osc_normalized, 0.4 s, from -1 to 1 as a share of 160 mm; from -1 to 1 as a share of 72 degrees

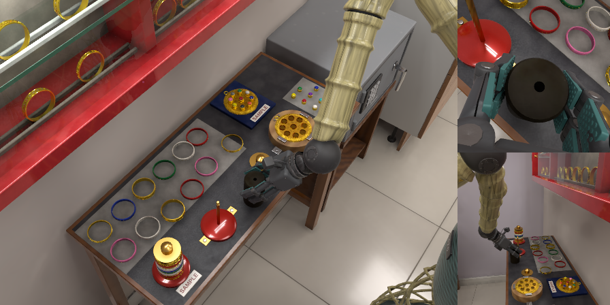R 662 -97 73, 66 11 -74, 17 -99 0, 56. Base. Camera 479 608 1193, 20 -56 -80, -94 -34 0

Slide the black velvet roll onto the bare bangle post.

[0.015, 0.015, 0.408, 0.000, 0.000, 0.000, 0.11, 0.000, 0.000, 0.000]
